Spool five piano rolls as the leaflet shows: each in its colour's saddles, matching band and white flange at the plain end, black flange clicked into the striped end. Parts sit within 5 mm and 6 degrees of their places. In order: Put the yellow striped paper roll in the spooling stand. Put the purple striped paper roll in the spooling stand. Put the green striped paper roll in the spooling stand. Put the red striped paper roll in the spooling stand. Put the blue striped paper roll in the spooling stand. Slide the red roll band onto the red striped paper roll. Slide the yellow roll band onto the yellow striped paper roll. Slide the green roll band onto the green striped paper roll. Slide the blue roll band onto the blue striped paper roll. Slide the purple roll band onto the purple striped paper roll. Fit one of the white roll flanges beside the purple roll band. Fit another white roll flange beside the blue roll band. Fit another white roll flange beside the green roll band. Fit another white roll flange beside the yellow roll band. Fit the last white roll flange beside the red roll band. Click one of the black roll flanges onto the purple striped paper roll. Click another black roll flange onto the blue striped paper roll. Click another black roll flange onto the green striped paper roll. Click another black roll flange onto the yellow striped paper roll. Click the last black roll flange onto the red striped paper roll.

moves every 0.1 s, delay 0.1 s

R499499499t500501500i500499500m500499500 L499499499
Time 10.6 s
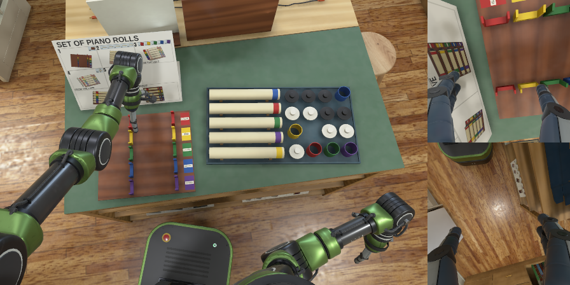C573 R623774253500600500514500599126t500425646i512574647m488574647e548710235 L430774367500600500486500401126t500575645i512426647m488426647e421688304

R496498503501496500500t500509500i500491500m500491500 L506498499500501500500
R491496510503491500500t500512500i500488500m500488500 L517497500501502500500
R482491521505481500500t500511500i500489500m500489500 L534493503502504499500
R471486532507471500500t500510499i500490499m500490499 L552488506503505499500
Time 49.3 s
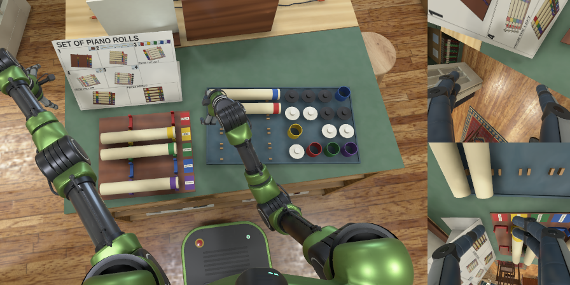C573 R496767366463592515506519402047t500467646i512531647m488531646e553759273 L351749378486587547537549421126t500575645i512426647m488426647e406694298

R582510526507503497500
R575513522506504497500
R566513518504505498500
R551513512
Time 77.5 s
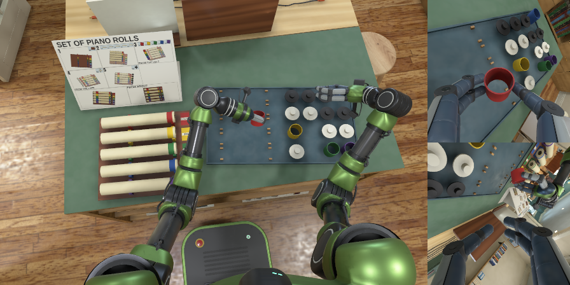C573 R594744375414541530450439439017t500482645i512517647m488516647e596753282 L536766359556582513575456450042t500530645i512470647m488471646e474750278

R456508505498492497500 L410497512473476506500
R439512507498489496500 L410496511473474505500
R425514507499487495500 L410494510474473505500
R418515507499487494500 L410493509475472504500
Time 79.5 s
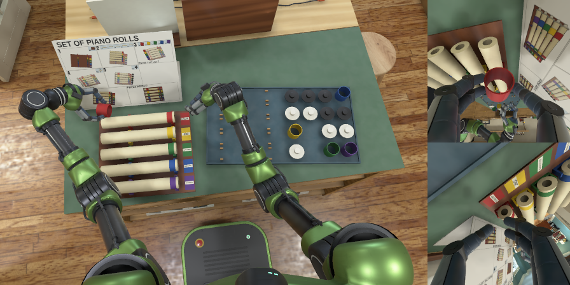C573 R477774372432573493472466410017t500482645i512517647m488516647e549751286 L393766364557582498511494599042t500530645i512470647m488471646e415731282

R488532497501499500500 L465540485492485501500
R491521498 L485544491
R491511498 L498541496498496502500
R490504498 L503532498
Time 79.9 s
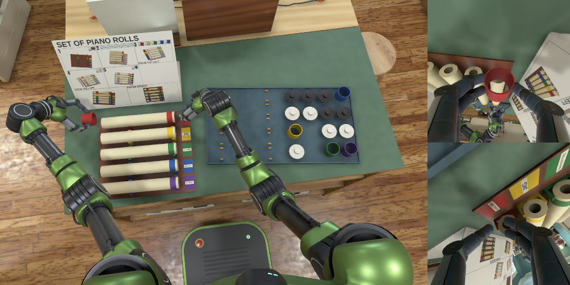C573 R470786371433574493474468409017t500482645i512517647m488516647e546751284 L379779359557582501491505599042t500530645i512470647m488471646e409729279

L504519498
R496499498
hold
L502500499
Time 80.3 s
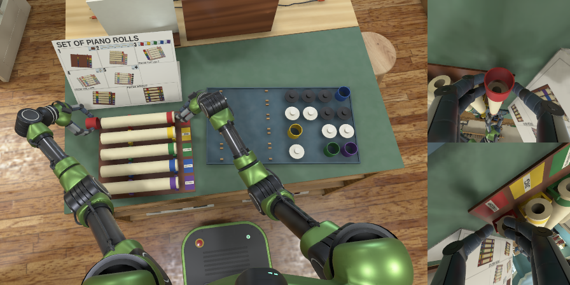C573 R468786370433574493474468409017t500482645i512517647m488516646e545751284 L379786359556583502490505599042t500530645i512470647m488471646e410730279

hold
hold
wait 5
R502499500 L503498499
R503499500 L504498499
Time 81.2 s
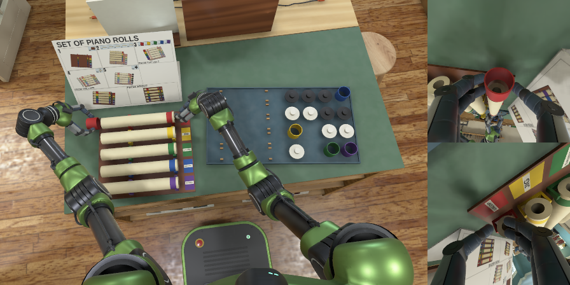C573 R468786370433574493474468409017t500482645i512517647m488516646e545751284 L379786359556583502490505599042t500530645i512470647m488471646e410730279

Lt500490498i500511497
hold
hold
hold
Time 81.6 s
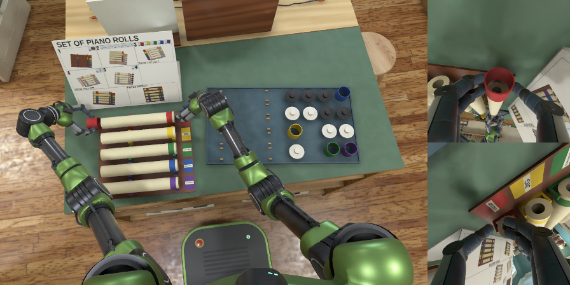C573 R468786371433574493474468409017t500482645i512517647m488516647e545751284 L380786359556583502490505599042t500530645i512470647m488472646e411731279

hold
L502498498500500501500
L503498498500500502500
L504497498499500504500
L505497499499500504500
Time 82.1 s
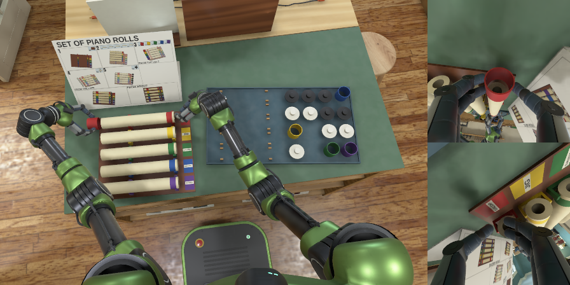C573 R468786371433574493474468409017t500482645i512517647m488516647e545751284 L380786359554584501490505599042t500530645i512470646m488472646e412732278

L505497499499500504500
L505498499500500504500
L504497499500500505500
L505497499500500505500
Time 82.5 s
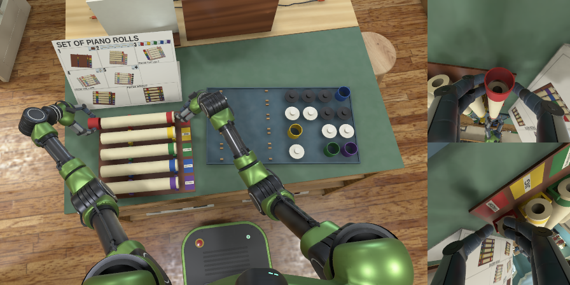C573 R469786371433574493474468409017t500482645i512517647m488516647e545751284 L381786359551586501489505599042t500530645i512471646m488472646e413734278

L505497499500500505500
L505497499499500505500
L505497499499500504500
L506498499499500504500
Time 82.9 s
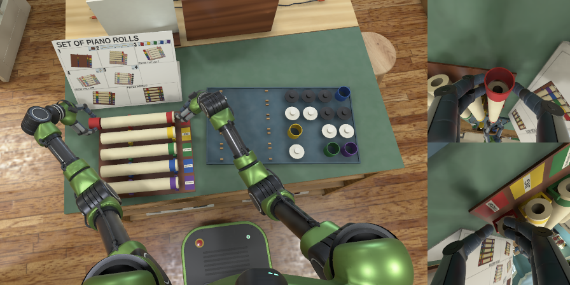C573 R468786371433574493474468409017t500482645i512517647m488516647e545751284 L382785359546589500489505599042t500530645i512471646m488472646e417737277

L507499499
L507499500
L507499499500500500500
L506499499501500499500
